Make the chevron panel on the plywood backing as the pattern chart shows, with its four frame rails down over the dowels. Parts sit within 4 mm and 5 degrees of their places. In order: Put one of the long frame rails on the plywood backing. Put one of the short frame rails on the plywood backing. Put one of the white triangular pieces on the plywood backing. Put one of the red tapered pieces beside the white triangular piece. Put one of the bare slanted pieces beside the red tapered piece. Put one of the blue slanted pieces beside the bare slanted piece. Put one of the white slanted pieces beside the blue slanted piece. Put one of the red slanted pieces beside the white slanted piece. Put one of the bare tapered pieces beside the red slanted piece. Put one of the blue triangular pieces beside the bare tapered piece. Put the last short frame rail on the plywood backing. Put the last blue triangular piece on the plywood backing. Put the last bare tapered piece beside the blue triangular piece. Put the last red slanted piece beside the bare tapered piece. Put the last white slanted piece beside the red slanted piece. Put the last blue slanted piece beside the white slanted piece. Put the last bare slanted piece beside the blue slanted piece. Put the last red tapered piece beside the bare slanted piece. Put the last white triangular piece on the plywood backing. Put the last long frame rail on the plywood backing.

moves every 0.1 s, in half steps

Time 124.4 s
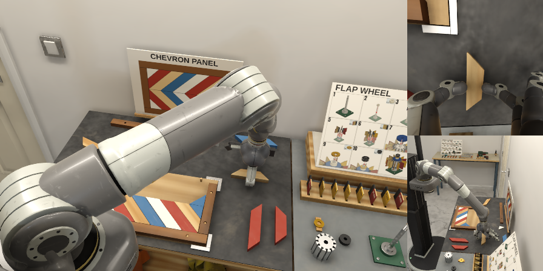C543 R550731448501600507518493598028t500472658i530619662m500523660r470625657e523594377

Rt500503499i500501499m500497499r500493506
Rt500502499i500499500m500497499r500493506
Ri500498502r500495504
Ri500494504m500497499r500495504
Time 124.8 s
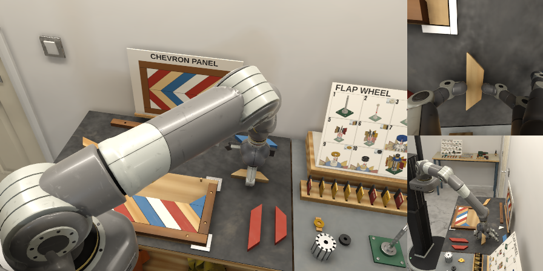C543 R550731448501600507518493598027t500472658i530618662m500523660r470618663e523594377

R500486500i500493505
R500460500i500495503e502472489
R484442491500516500500t500502500i500496502e495444487
R456436477500544500500e480416492
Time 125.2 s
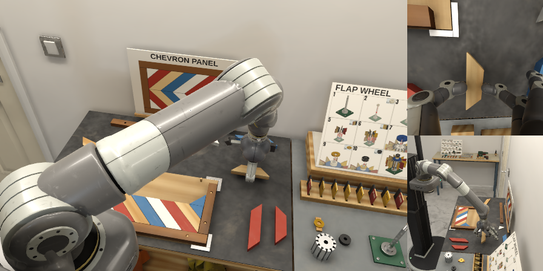C543 R549724447501600507523493597027t500472658i530612667m500522660r470614666e523587375

R438450468500566500500e452404516
R431474466498580500500e421412552
R434492469498586500500e410432564
R443496471500588500500e419452552
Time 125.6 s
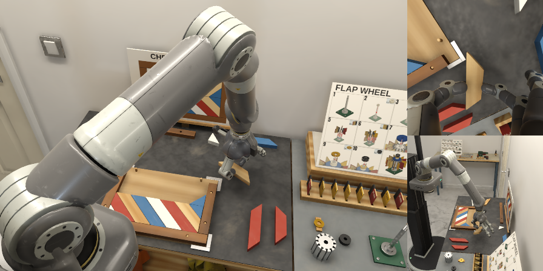C543 R534717440505600505573493568027t500472658i530610667m500522660r470614666e508567383

R446498469500588500500
R444498469498590500500
R441500472498592500500
R441500472500590500500
